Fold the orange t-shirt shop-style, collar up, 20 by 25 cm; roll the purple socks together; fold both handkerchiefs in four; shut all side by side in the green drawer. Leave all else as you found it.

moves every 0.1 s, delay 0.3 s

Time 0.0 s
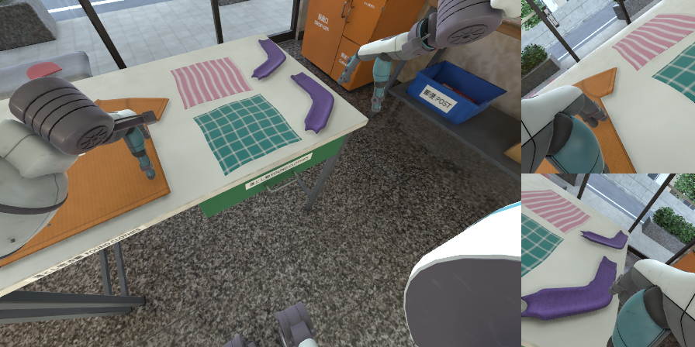C557 R569591379500600499458501591119t521486652i530630654m506630655e627456290 L419606335500600500543500410119t522514652i530370654m506370654e358590230 E475557

hold
E510497
E534490
E568481
E600472
E619467
E621466
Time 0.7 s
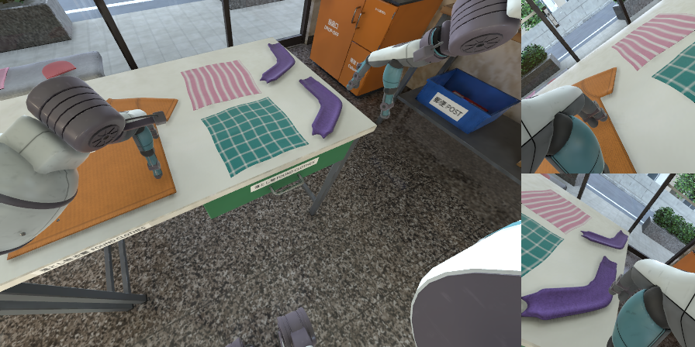C556 R579592373500600499464501593119t521486652i530630654m506630655e631456280 L427606340500600500536500407119t522514652i530370654m506370654e358591240 E479556

E605470
E573479
hold
hold
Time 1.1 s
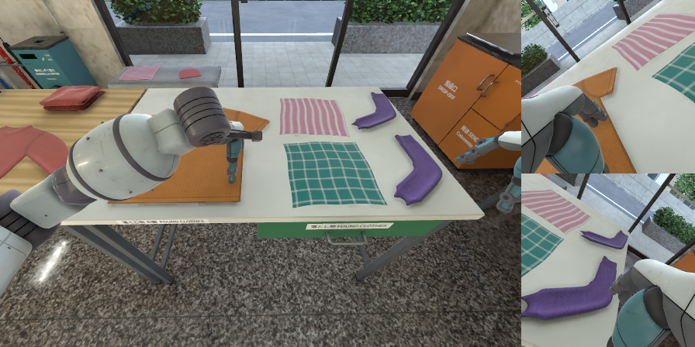C548 R635594316500600499512501599119t521486652i530630654m506630655e638459211 L485609359500600500488500401119t522514652i530370654m506370654e377593302 E507548

hold
hold
hold
hold
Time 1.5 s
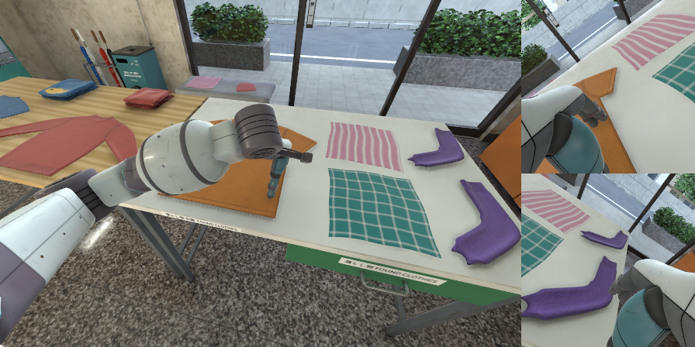C545 R649595288500600499531501595119t521486652i530630654m506630655e632460184 L510610358500600500470500405119t522514652i530370654m506370654e393594323 E518545

L500498500
L497490501
L494480501
L492470501
L490464502
L488460503e496479509
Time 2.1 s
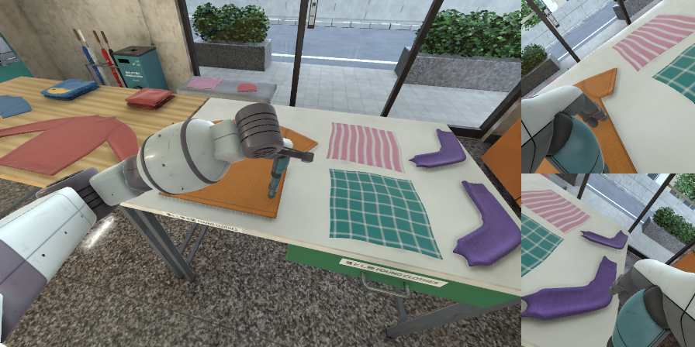C545 R649595288500600499531501595119t521486652i530630654m506630655e632460183 L510608358500600500470500405119t522514652i530370654m506370654e393594323 E518545

L484460503e493477508
L475466504e483479501
L466474505
L460481505
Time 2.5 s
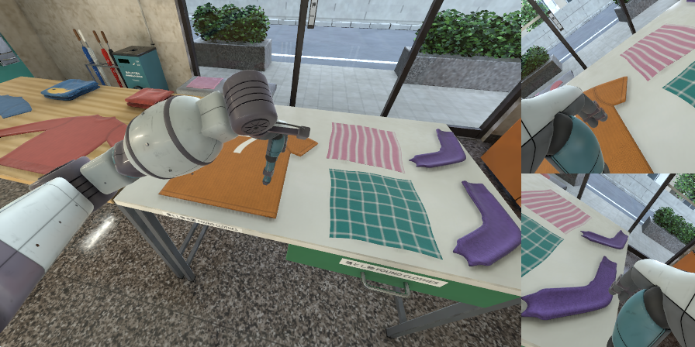C545 R649595288500600499531501595119t521486652i530630654m506630655e632460183 L505594359500600501470501405119t522514652i530370654m506370654e392587326 E518545

L457487505499501500500
L456490506
L456492506
L456494506e458481472
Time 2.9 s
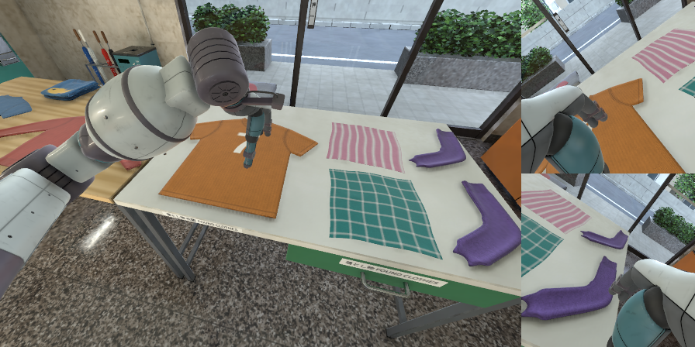C545 R649595288500600499531501595119t521486652i530630654m506630655e632460183 L492582361500600501470501405119t522514652i530370654m506370654e381579324 E518545

L456494506e459479470
L456493506e460478468
L456493506e462476466
L456494506e463472464
